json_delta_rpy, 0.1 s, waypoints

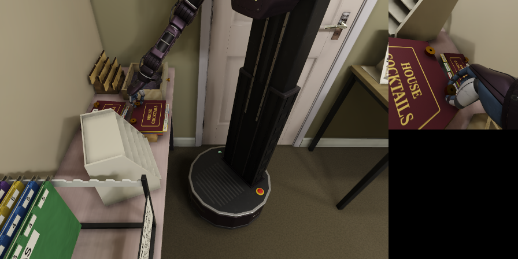R 403 -292 814, 0 1 -100, 99 -12 -1, 8, tips 10 25 104, 20 55 105, 5 36 59, -8 34 52, -18 33 47. Base. Camera 687 509 1466, -43 -56 -70, -81 58 3

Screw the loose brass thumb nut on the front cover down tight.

{"arm": {"position": {"x": -0.1, "y": -0.6, "z": 0.9}, "rotation": {"roll": -0.4, "pitch": -0.2, "yaw": -43.5}, "grip": 0.00, "thumb": {"thumb_x": 6.3, "thumb_y": 19.9, "thumb_z": -6.9}, "index": {"index_x": -4.8, "index_y": -17.3, "index_z": -6.9}, "middle": {"middle_x": 0.0, "middle_y": 0.0, "middle_z": -3.7}, "ring": {"ring_x": 0.0, "ring_y": 0.0, "ring_z": -2.0}, "little": {"little_x": 0.1, "little_y": 0.6, "little_z": -2.5}}, "base": {"forward": 0.5, "left": 0.2, "turn_left": 0.0}}
